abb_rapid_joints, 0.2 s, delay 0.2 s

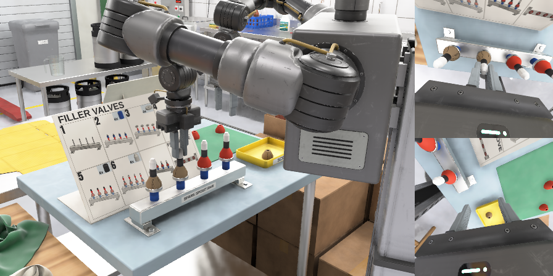R joints 119 44 -118 133 -72 10 119, 408 -294 210, 0 -1 -100, 83 -56 1, 62. L joints 103 -4 -105 99 -72 10 164, 444 -24 165, 0 0 -100, -49 -87 0, 16. Torso joints 805. Base. Camera -2 928 615, 34 -87 -36, -93 -36 0
T_ROB_R: MoveAbsJ [118.7,44.4,-118.0,132.7,-71.7,9.9,119.2], vmax, fine, tool0;
T_ROB_R: g_MoveTo 62.2;
T_ROB_L: MoveAbsJ [103.2,-3.9,-105.1,99.4,-72.1,10.2,164.1], vmax, fine, tool0;
T_ROB_L: g_MoveTo 16.2;
Set_torso [805.3];
Set_base [0.0,0.0,0.0];

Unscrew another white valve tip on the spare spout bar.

T_ROB_L: MoveAbsJ [105.3,-4.3,-108.0,100.0,-68.5,11.6,142.0], vmax, fine, tool0;
T_ROB_L: g_MoveTo 31.2;
